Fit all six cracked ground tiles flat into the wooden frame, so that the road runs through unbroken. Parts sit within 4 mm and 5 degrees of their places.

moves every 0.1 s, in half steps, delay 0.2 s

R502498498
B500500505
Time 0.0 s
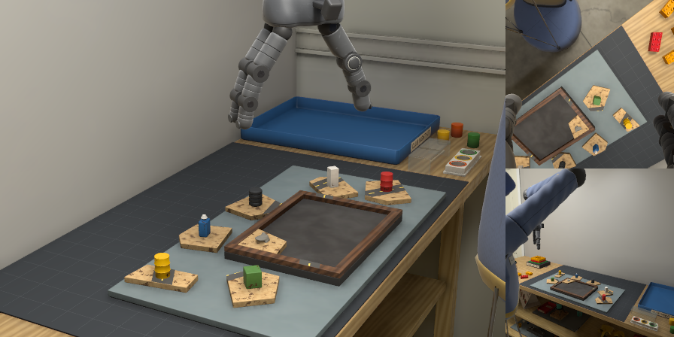C520 R513573529501600500407501464152t500408677i515590678m485590678e592466602

B500500519
B500500536
B500500550
B500500558
B500500561
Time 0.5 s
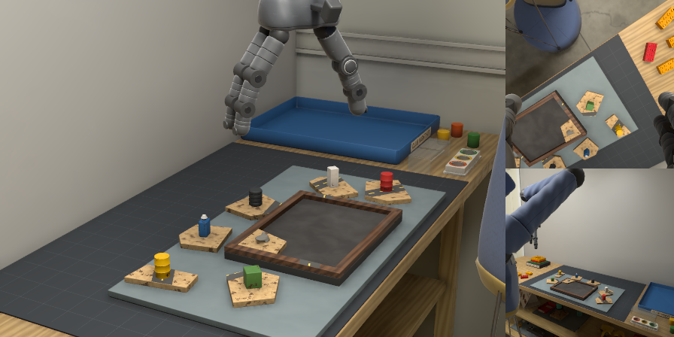C520 R510573520500600500410500457152t500408677i515590678m485590678e585466600

B500500558
B500500549
B500500535
B500500518
hold
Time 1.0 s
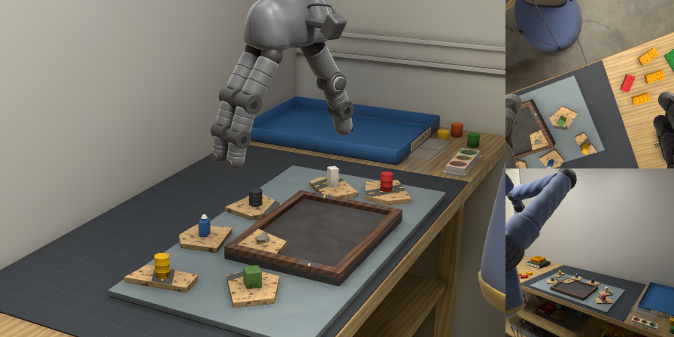C520 R506573495501600501421501439152t500408677i515590678m485590678e563465588

hold
hold
hold
hold
R500500500t500506500i500494500m500494500e506494500
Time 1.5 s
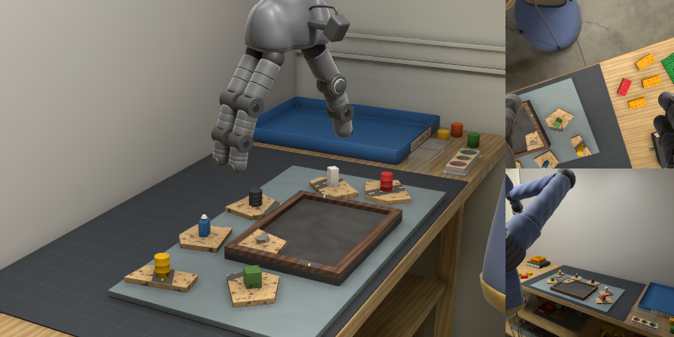C520 R506573493501600500422501438152t500408677i515590678m485590678e559466586

R498502506t500512500i500488500m500488500e512484496
R489510518500502500500t500511500i500489500m500489500e516480499
R481518529500504500500t500510499i500490499m500490499e510494510
R468530547500504500500t500507499i500490499m500490499e499516526
R458542562500506500500t500506500i500489500m500489500e484542541
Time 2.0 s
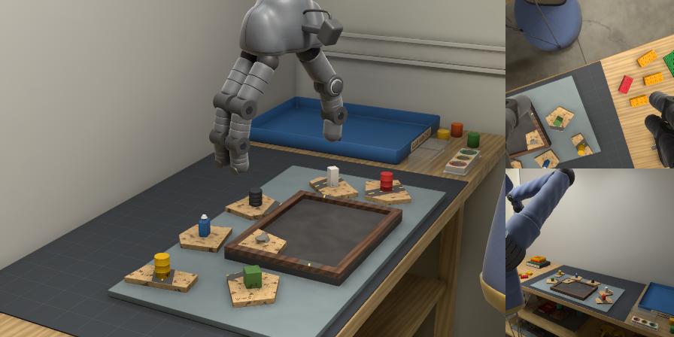C520 R504575496501600501421501439136t500420677i515578679m485578679e562462585

R451552570500508502500t500506500i500488500m500488500
R449558574500508502500t500507500i500488500m500488500
R449558576500508502500t500508500i500488500m500488500
R449556576502508502500t500508500i500488500m500488500
R449558576502508502500t500508500i500488500m500488500e489536526
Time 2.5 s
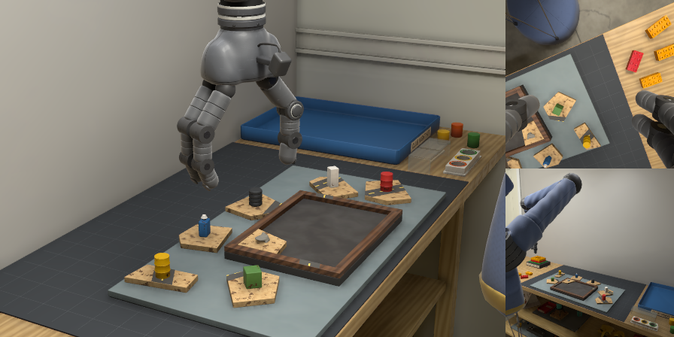C520 R491589515501600500417501444108t500431677i515561678m485561678e559472595

R447558576502508502500t500509500i500488500m500488500e489536524
R445558578502508502500t500509500i500488500m500488500e489540524
R447558578502508502500t500510500i500488500m500488500e487542524
R447558578502508502500t500509500i500488500m500488500e485544521
R447558576502508502500t500511500i500488500m500488500e485544517
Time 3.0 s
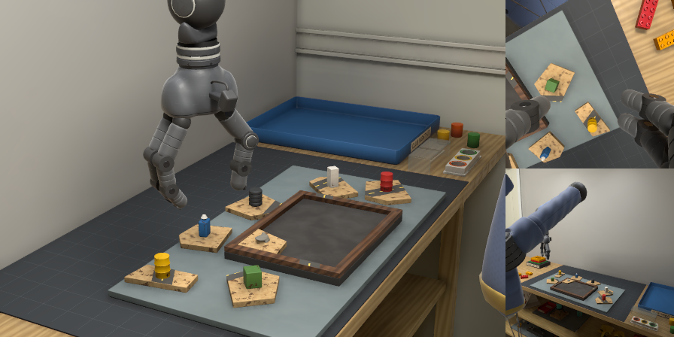C520 R476606537501600500413501451078t500443677i515544678m485544678e555483603

R451558570502506502500t500512500i500495500m500495500e485546515
R455556564502506502500t500512500i500495500m500495500e483546513
R464552551502506502500t500512500i500497500m500497500e484542509
R475544535t500504500i500499500m500499500e488534506
R487532518t500506499i500493499m500493499
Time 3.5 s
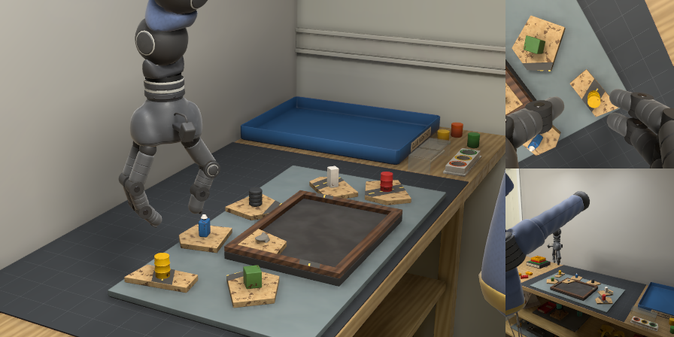C520 R463623557502600500410502457049t500460677i515532678m485532678e551495608

R494520508500502502500t500504500i500499500m500499500
R498512502t500506499i500496499m500496499
Rt500515496i500491497m500490497
R502498498t500502500i500499500m500499500
Ri500504501m500504501
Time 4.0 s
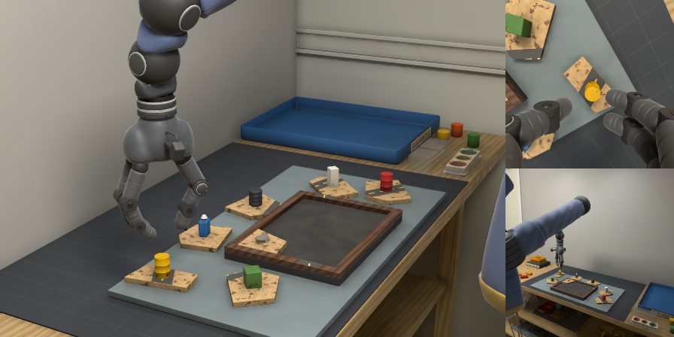C520 R460631562501600500409501458036t500469676i515527677m485527677e549502609

hold
Ri500504501
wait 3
R502496496
hold
hold
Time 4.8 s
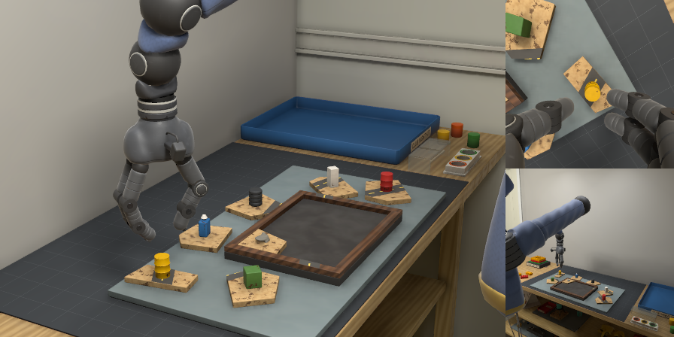C520 R460631561501600500409501458036t500470676i515529678m485529678e549502609

hold
R502508500
R500520500
R500530500
R500536500t500504500i500496500m500496500
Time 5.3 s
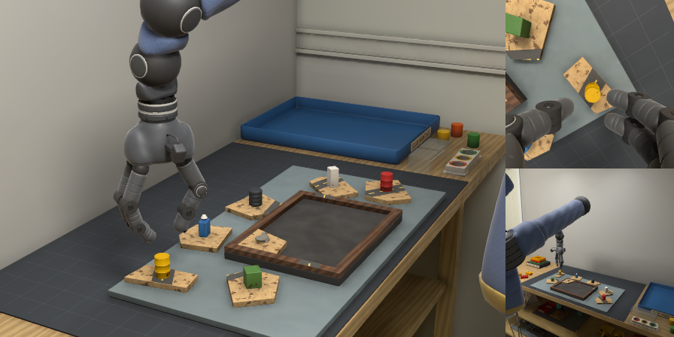C520 R460632561501600500409501458036t500470676i515529678m485529678e549502609

R502540500i500495500e486526495
R502538498t500504500i500495500m500496500
R502532496500500500500i500498500m500499500
R502528498t500508497i500494498m500494498
R502518500t500504500i500495500m500496500
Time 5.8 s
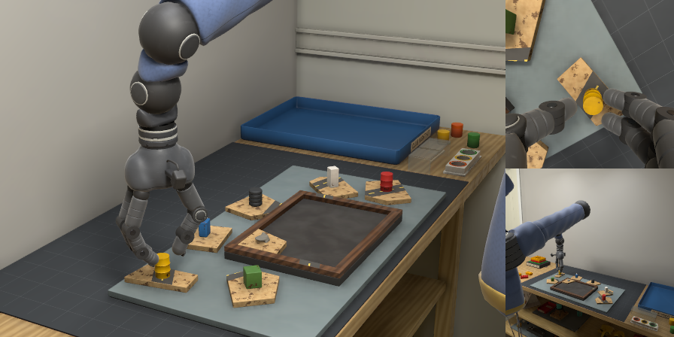C520 R460643561501600500409501458028t500474676i515524678m485525678e546509609

R502510500t500503501
Rt500501502i500501501m500498501
R502500498t500503501i500503501m500496501
Rt500504500i500503500
Rt500502499i500498499m500499499
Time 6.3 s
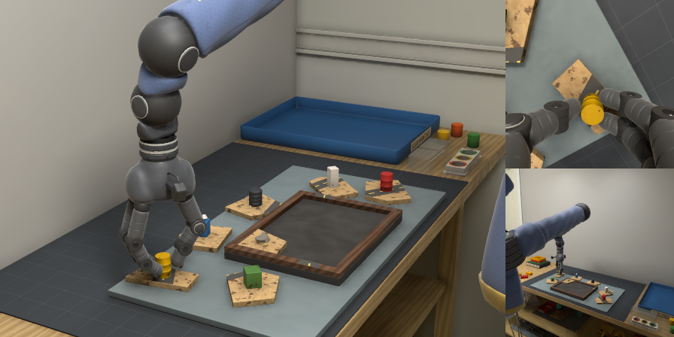C520 R460647562501600500409501458019t500479677i515520678m485521678e545512609

Rt500510496i500491497m500493497
Rt500517493i500485496m500487495
R502496498t500521490i500484494m500483493
R502488500500498500500t500515493i500489496m500487495
R506478502500494500500t500514494
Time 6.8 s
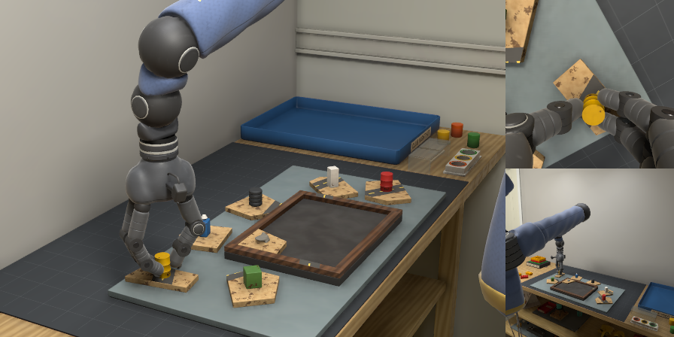C520 R460647562501600500409501458014t500482676i515518677m485519678e545512609

R514462511500486500500i500490497
R521448519500474500500
R535446531500458500500t500516493i500488496m500486495e533442515
R546454542500444498500t500517492i500486495m500484494e541436520
R558470552500432498500t500519491i500485494m500483493e547442528
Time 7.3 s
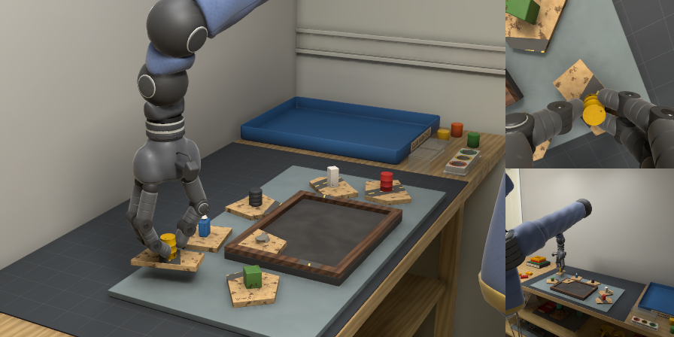C520 R463638565501600500417501444013t500483676i515518677m485519678e549506611

R564486561498422498500m500483494e551448532
R568494565498418498500t500519492e553452530
R568496565500416500500e551454526
R570496563500416500500e551454524
R570494563498416498500e549454520
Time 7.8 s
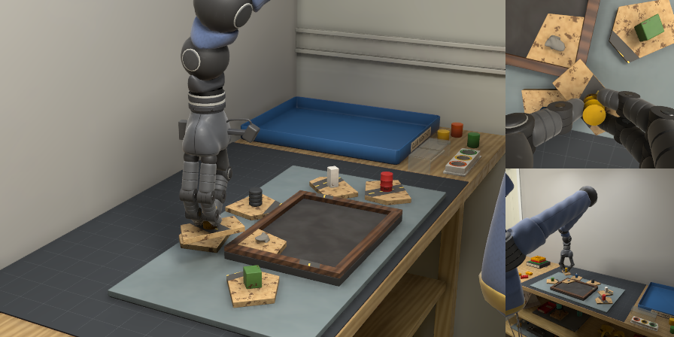C520 R480633581501600501474501403013t500483676i515518677m485519678e563489619

R570496563498416498500t500518492i500486495m500484494e547458516
R568496563500414498500e546460512
R568496563500414498500t500517493i500487495m500485494e544462510
R568494563498416498500e544462508
R568494563498416498500e542464506
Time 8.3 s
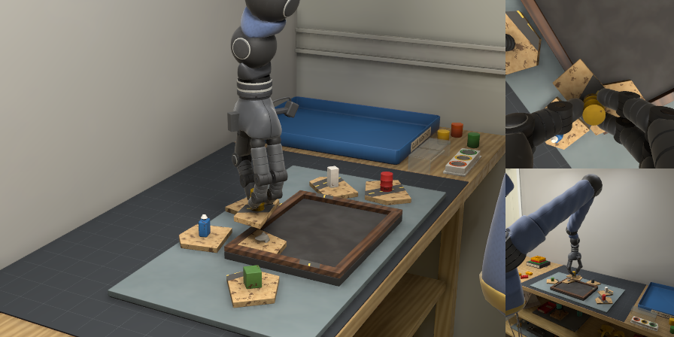C520 R499633599502600501554500416013t500483676i515518677m485519678e577475624

R568496563500416500500e540468504
R566496561500416500500t500516493e538470503
R564494559498418498500e538476507
R556496554498428498500e549500536
R546498544500438500500e557526566
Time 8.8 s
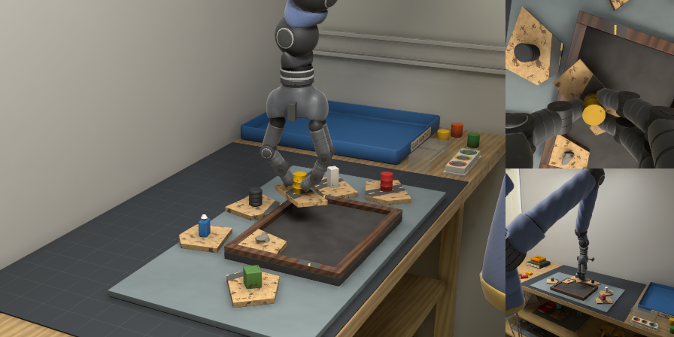C520 R518632617502600500598498481013t500483676i515518677m485519678e590464625

R537500533500452500500e552532564
R525500523500468498500e536530549
R514510511502482498500e518540545
R504522500502492500500e508550544
R500524498e503548536
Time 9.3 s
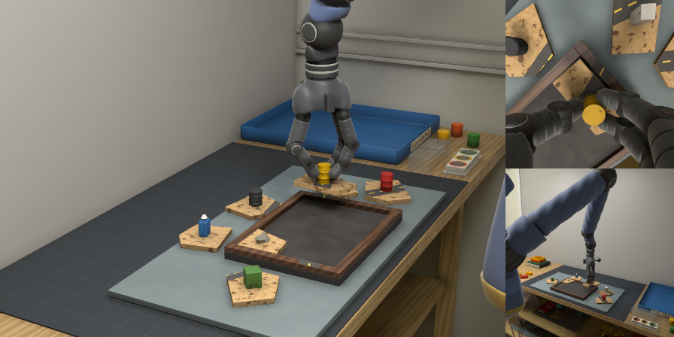C520 R529633628503600500596497527013t500483676i515518677m485519678e604468638

R500520498e501538526
Re499522516
hold
R498496496
hold
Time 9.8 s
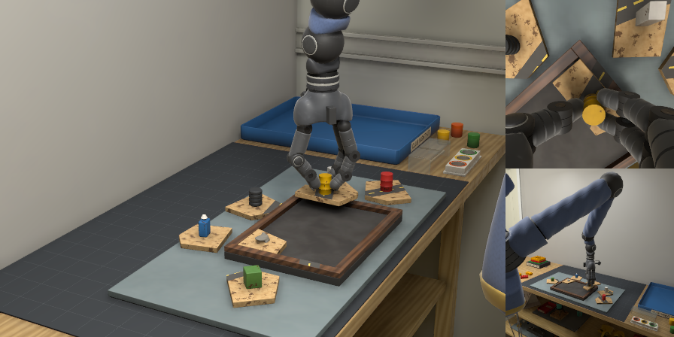C520 R529638629503600501596497529013t500483676i515518677m485519678e606477646

hold
hold
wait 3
R496500496e498516508
R496504494500498500500e499526516
R498510494e503532522
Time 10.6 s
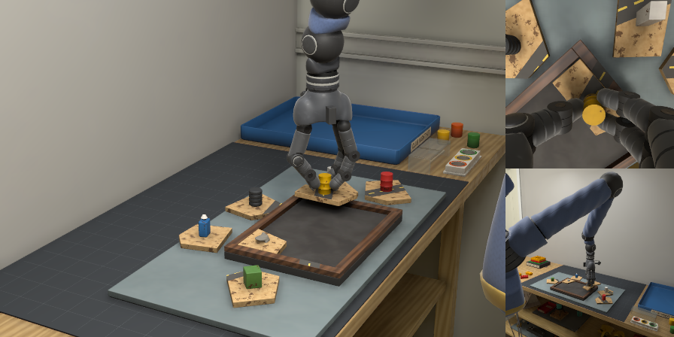C520 R529638628503600501596497529013t500483676i515518677m485519678e606477646

R500514496e501536522
R500514498e501534520
R500510500e503534522
R498506500e507532522
R498506500t500512496i500490497m500489496e503532518
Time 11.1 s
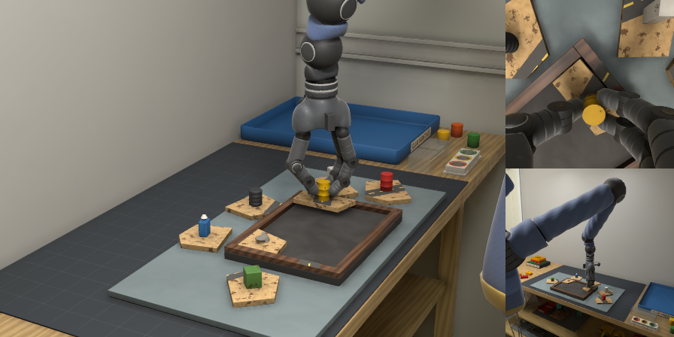C520 R529642628503600501595497530013t500483676i515518677m485519678e607484651

R498504498t500504499i500497499m500496499e503530516
R500500498t500499500i500501500m500501500e505526516
R500500498t500498500i500502500m500502500e504518510
Rt500497500i500502500m500502500e500510504
Ri500502500
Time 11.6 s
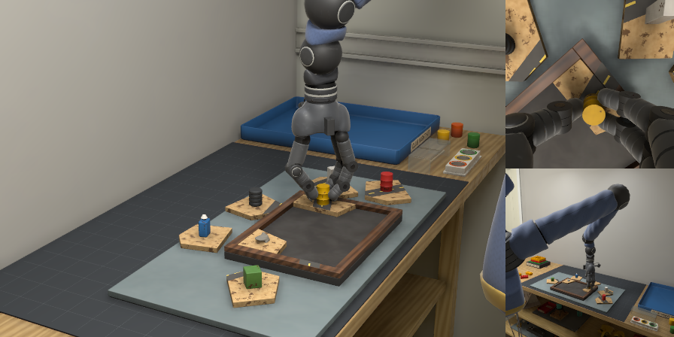C520 R529644628503600501595497530015t500482676i515519677m485520678e609491656

hold
Rt500496500i500504500m500504500
R498490498t500492500i500511500m500510500e506508506
R498478498t500492500i500512501m500511500e514512513
R500466498t500494500i500507501m500506500e521512515
R502460502500504500500t500499500i500499500m500499500e524502511
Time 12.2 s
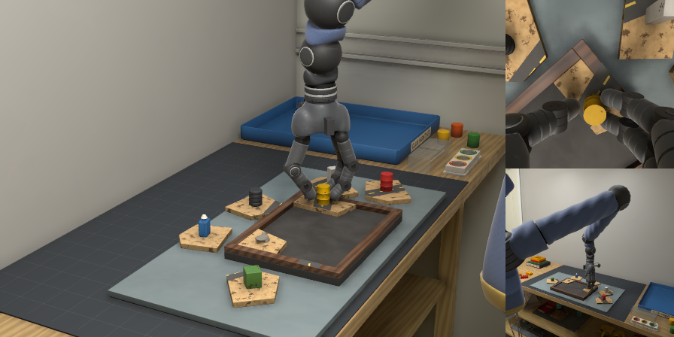C520 R528643629503600501595497530026t500476676i515524677m485525678e610492656

R505468520500520500500
R509478538502536500500i500497500m500497500
R514490557502550500500
R515496569502558500500
R517498573502562502500
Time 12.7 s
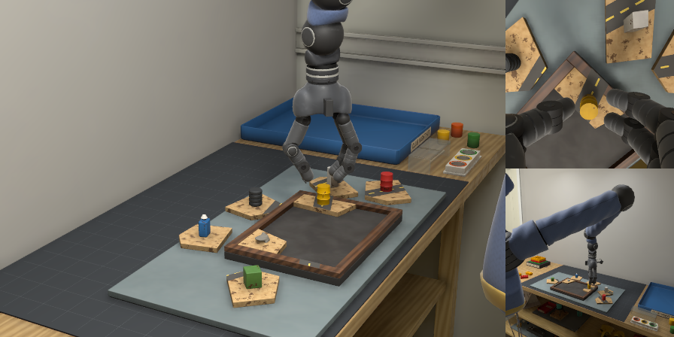C520 R530635633503600501599497515034t500471676i515528678m485528678e617492660

R517498573502562502500e541524522
R515498569500560502500e537524519
R514496563502556502500e533522517
R510496544502540500500e522516513
R507498522502522500500e510512506
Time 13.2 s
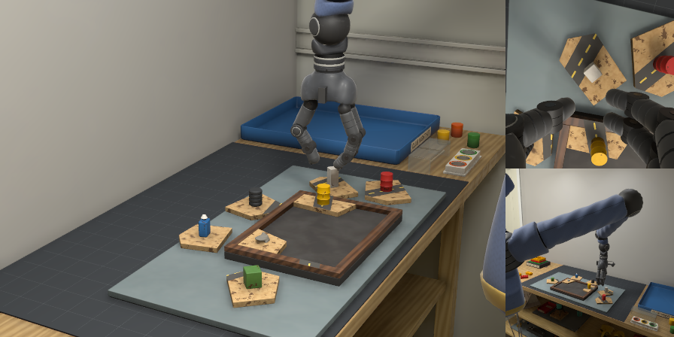C520 R534635654501600500591499458034t500471676i515528678m485528678e630498666

R502498508502510500500
hold
hold
hold
R500506496
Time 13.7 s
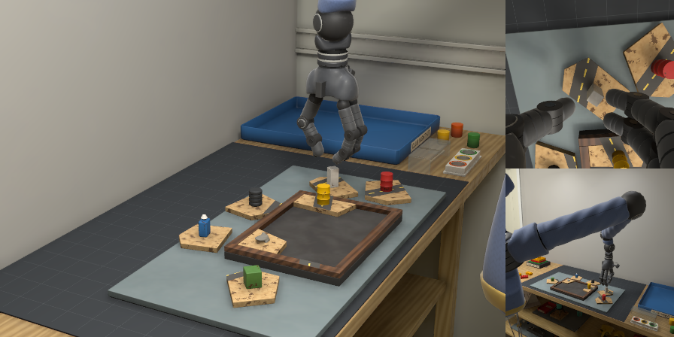C520 R536635661501600500580500440034t500471676i515528678m485528678e633500668

R500518496t500504500i500496500m500496500
R502530496i500495500
R502536496t500505500i500495500m500495500
R500536496t500501500i500499500m500499500
R500530496t500506498i500496499m500496499e498536512
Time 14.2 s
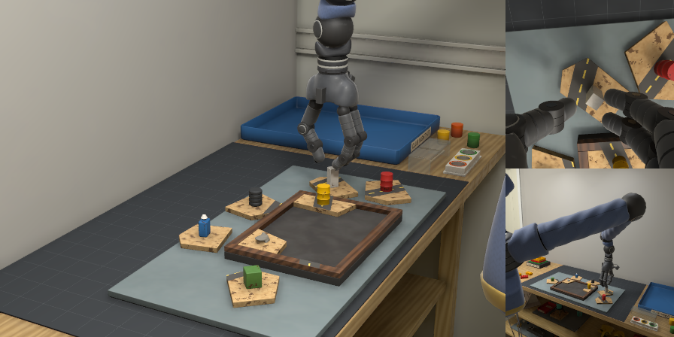C520 R536639661501600501580500440028t500474676i515525678m485525678e632503668

R500520498t500503500i500497500m500497500e502532512
R502510498t500504500i500496500m500496500
R500504496t500502501i500496500m500496500
Rt500503500i500496500m500496500
Rt500504500i500496500m500496500
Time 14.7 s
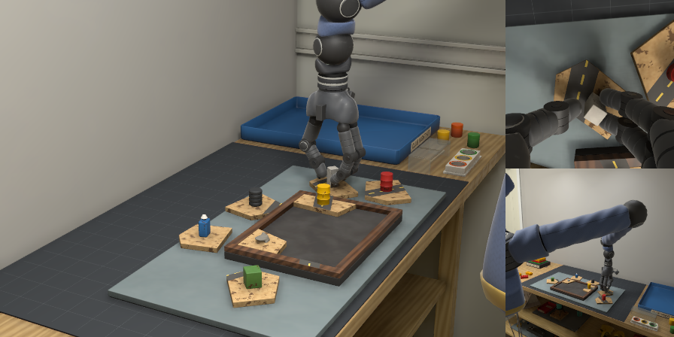C520 R537647661501600501580500440019t500479676i515520678m485521678e631509671

Ri500496500m500496500
Rt500505498i500496498m500497499
Rt500512495i500491496m500492497
R500496498t500519491i500485494m500486494
R500490496500504500500t500519491m500486494
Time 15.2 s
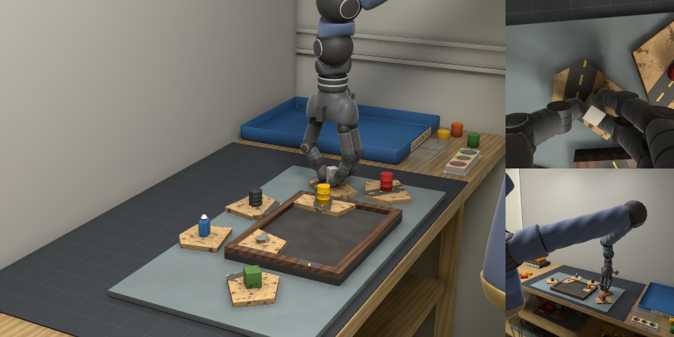C520 R536647661501600501580500440012t500482676i515517678m485516678e631509671

R498478492500508500500t500519491i500485494m500484494
R495460484500518500500i500485494
R493442476500532500500
R491432466500550500500t500521490i500483493m500482492e506480494
R486432455500564500500e498480492
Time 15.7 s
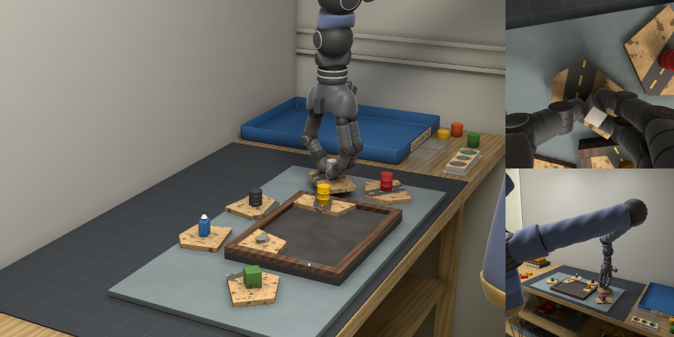C520 R536641659501600501573500432009t500484675i515515677m485516677e632508670

R484448449498574500500t500522490e492492496
R484468445498580500500e486506499
R484484443498582500500e476516499
R484494443498582500500e476522501
R484498443498584500500e476526503
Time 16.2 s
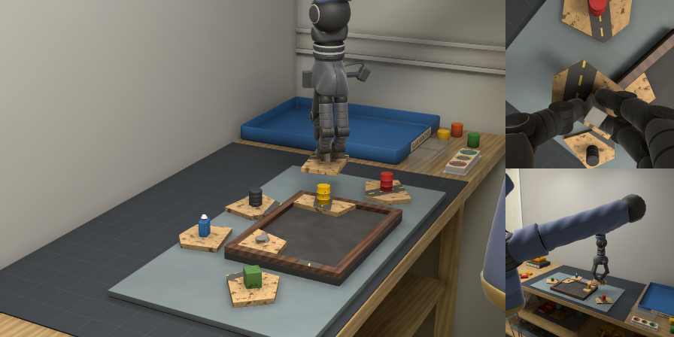C520 R532628646500600500514500401008t500485675i515515677m485516677e632503669

R486498443498584500500t500520491i500484494e474524501
R484498445498582500500e476522501
R484496445498582500500e472522499
R484498443498582500500i500485494m500483493e472522499
R484498443498582500500e470516495
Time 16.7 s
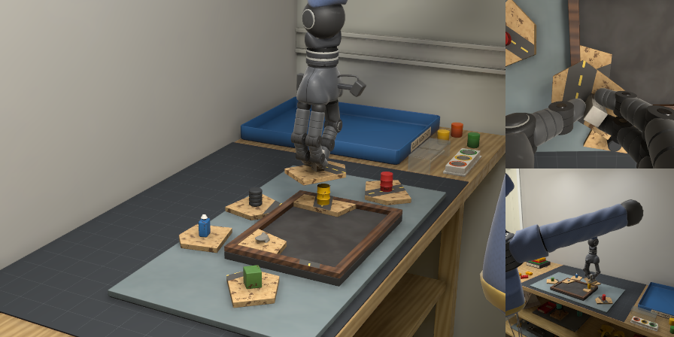C520 R528628631500600500439500421008t500484675i515515677m485516677e625508669

R486498447498578500500e469488485
R488500451498570500500t500519491i500486494m500484493e471486485
R489510462498556500500e480510497
R493526472498540500500e482530503
R497540484498524500500e486536505
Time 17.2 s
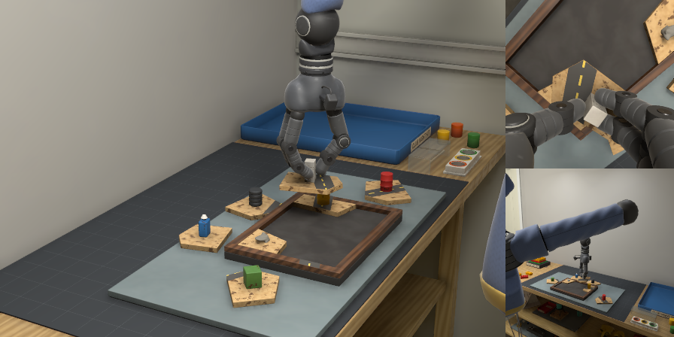C520 R524629617500600500402500481008t500484675i515515677m485516677e615508665

R498546492500510500500
R500536496
R500520496500500502500
hold
hold
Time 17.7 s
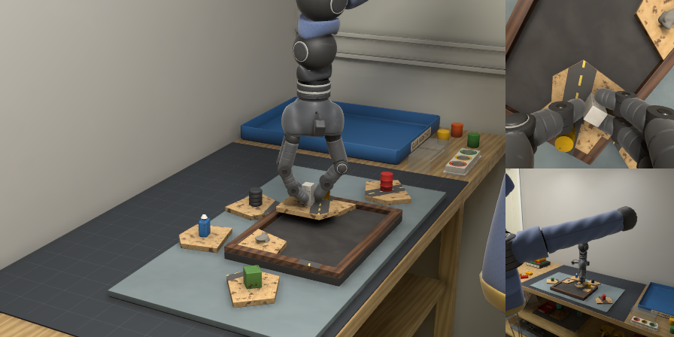C520 R523639615500600499400500497008t500484675i515515677m485516677e611516666

hold
R500498498500502500500
R502500498500504500500
R502500498502504500500
R502500498
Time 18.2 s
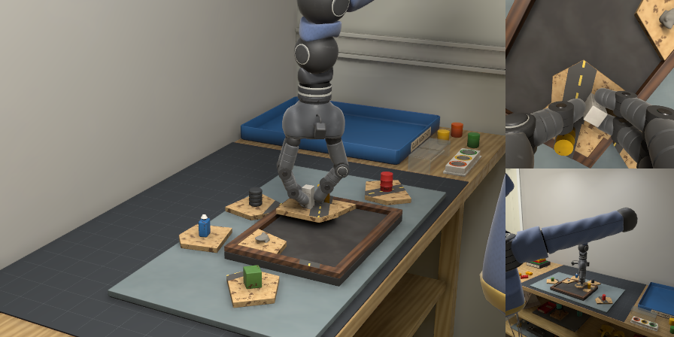C520 R523640615499600499400499498008t500484675i515515677m485516677e611517667

R500504498500502500500
R500506498
R500508500
R500508500
R498506500
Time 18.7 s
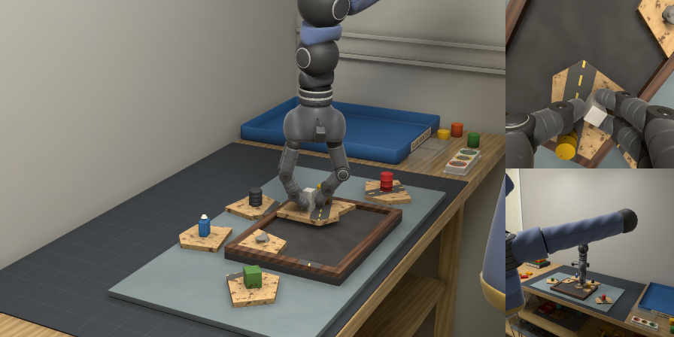C520 R523642615499600500400499500008t500484675i515515677m485516677e611518667

R498506500t500514494i500489496m500488495
Rt500505499i500496499m500496499
R500500496t500499500i500501500m500501500
R500500496t500498500i500502500m500502500
Rt500498500i500503500m500503500
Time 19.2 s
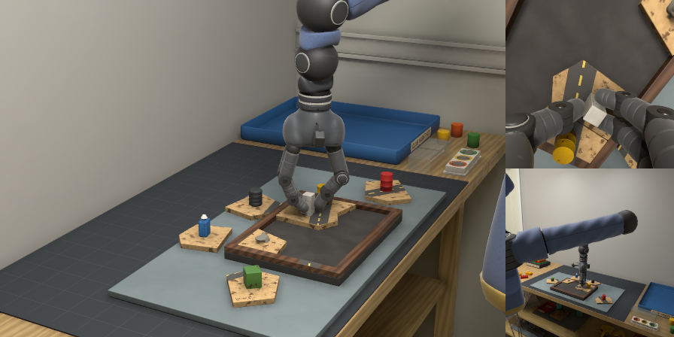C520 R523644616499600500400499500010t500483676i515515678m485516678e611520667

hold
Rt500499500
R500498498t500497500i500505500m500503500
R500490498t500491500i500510500m500508500
R498478498i500508500
R498466498
R496460500t500496500i500503500m500504500e500474492
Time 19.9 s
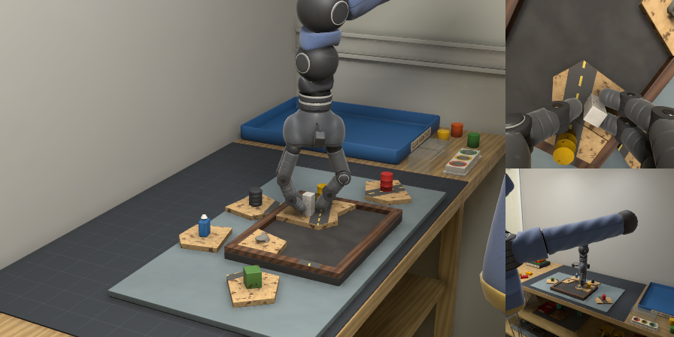C520 R523644616499600500400499500021t500478676i515521678m485522678e611520667

R482468511500498498500t500496500i500503500m500503500
R465482525i500503500
R453494536502496498500
R444496542502494498500
R440498544502494500500e468502487
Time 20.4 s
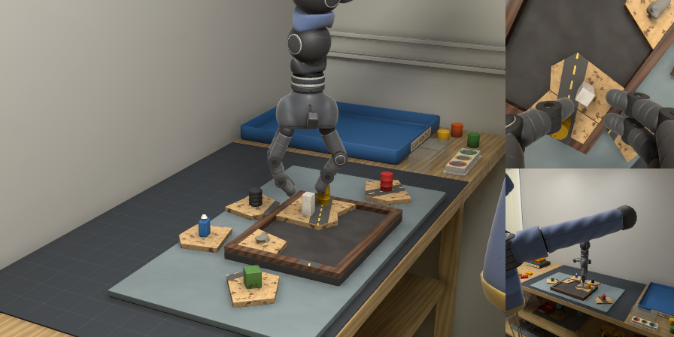C520 R519636619500600499400500499036t500470676i515528678m485529678e610515666

R442498544502496500500e467500485
R444498544502496500500e463502483
R448498540502496500500
R463498529502496500500
R479498513
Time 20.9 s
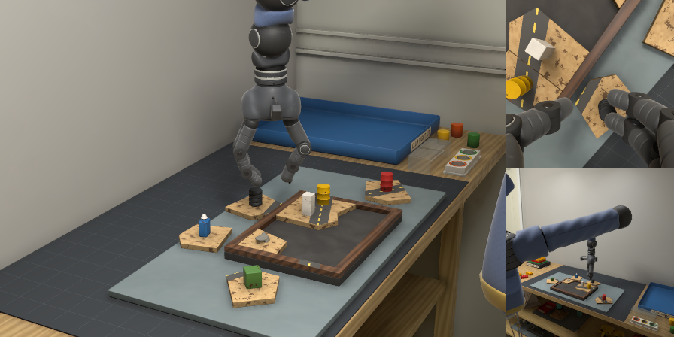C520 R503636631501600500400501494038t500469676i515529678m485529678e601514661

R492496504
hold
hold
hold
R500508498
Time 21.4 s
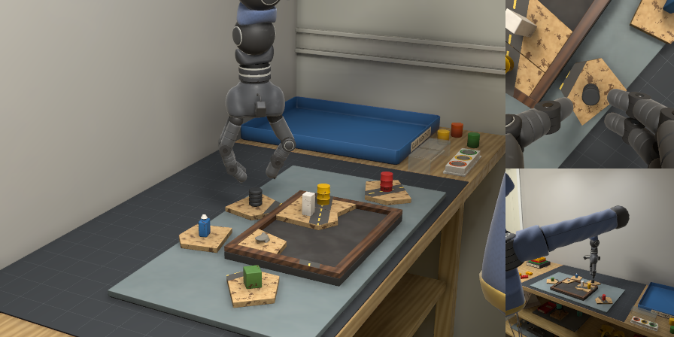C520 R498636636502600500400502493038t500469676i515529678m485529678e597515660

R500518498t500503500i500496500m500496500
R502528496t500504500
R502534496i500496500m500496500
R500534498t500501500i500501500m500501500
R500530498t500504499i500496499m500497499e494520502
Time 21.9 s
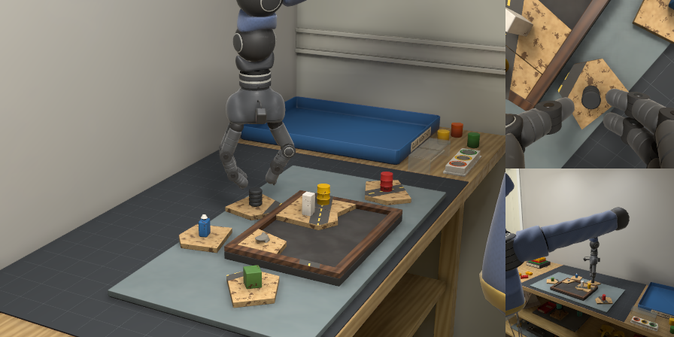C520 R498640636502600500400502493033t500471676i515527678m485527678e597518660

R500520496t500502500i500497500m500497500
R500510496t500509500i500491500m500492500
Rt500505499i500497499m500496499
Rt500515495i500489497m500489497
R500498498t500499500i500499500m500501500
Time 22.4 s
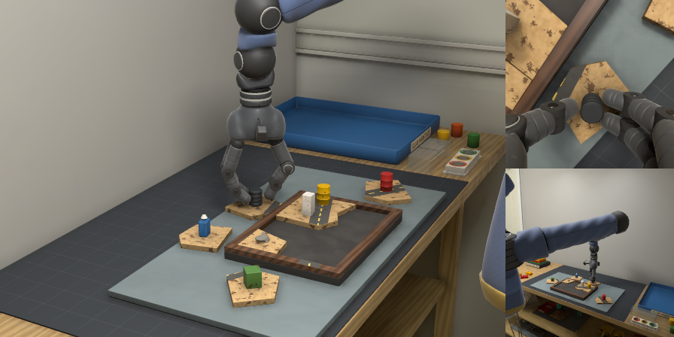C520 R498648636502600500400502493024t500476676i515522678m485523678e595522660

Rt500507498i500494499m500494499
Rt500516494i500487496m500487496
Rt500522490i500483493m500482493
R500496498t500518493i500486495m500486495
R500490498i500486495m500485495
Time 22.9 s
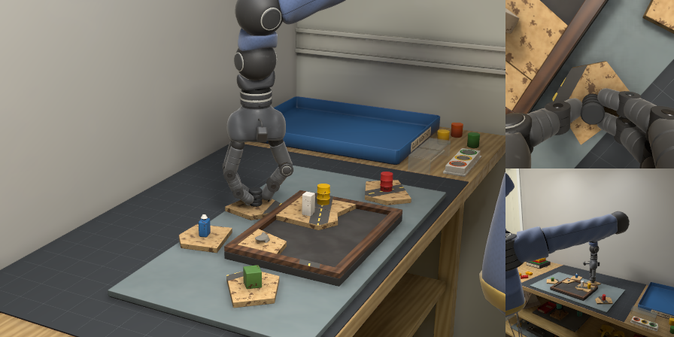C520 R498648636501600500400501493015t500481675i515518677m485519677e595522661

R500480498
R500460496500498500500
R502440494500494500500
R506432488500482500500t500520491i500485494m500484494e510454492
R511434482500470500500t500521490i500484494m500483493
